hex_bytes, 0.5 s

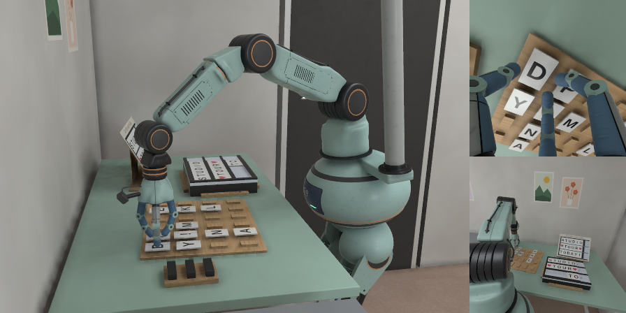R -197 493 1087, 0 100 0, -14 0 99, 42, tips 0 -49 147, 17 10 146, -17 9 147. Base. Camera 541, 0 26 97, 100 0 0

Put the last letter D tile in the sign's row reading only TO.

7F680491D81581281CB49800800800800800800800800800800800800
